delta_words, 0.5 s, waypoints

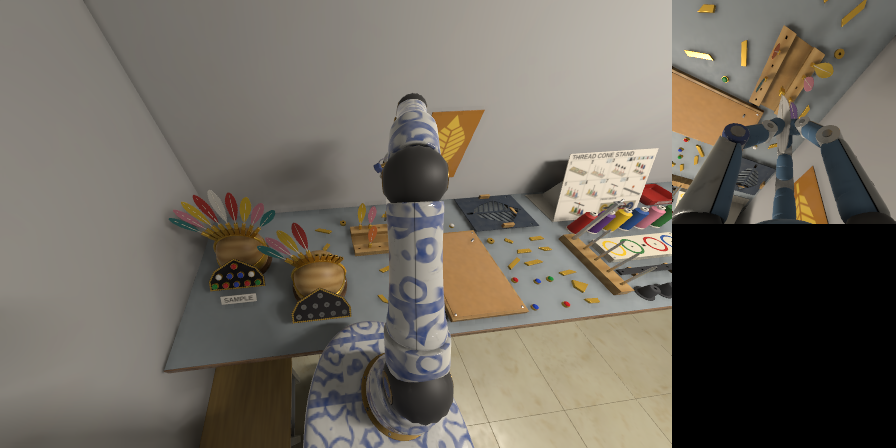R 191 479 596, 1 100 1, -11 -1 99, 0, tips 0 -7 145, 5 4 144, -4 4 145. Base. Camera 1610, 0 74 67, 100 0 0

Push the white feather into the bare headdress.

R left 31 up 72 near 63 tipaway 0 open 60t500538465i460475446m539476445 B500500500
